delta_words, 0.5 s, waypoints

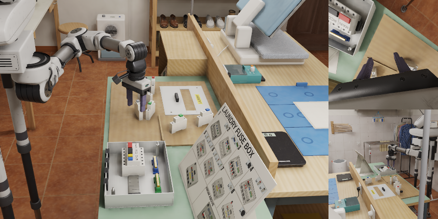R -81 723 1277, 1 100 0, -75 1 66, 58. Base. Camera 881, 2 50 87, 100 -4 0

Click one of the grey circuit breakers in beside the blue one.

R left 3 down 19 away 155 tipaway 1 cw 29 B500500500
